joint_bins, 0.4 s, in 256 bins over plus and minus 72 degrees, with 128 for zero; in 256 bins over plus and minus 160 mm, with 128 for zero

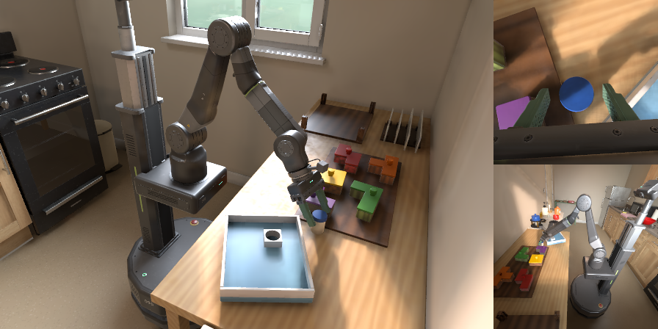R joints 7 35 95 -15 17 20, 631 -155 855, 55 -15 -82, -26 -97 0, 72. Torso joints 331. Base. Camera 765 -932 1487, -37 77 -52, 89 45 3

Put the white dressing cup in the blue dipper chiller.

128 128 128 128 128 127 92 128 128 128 128
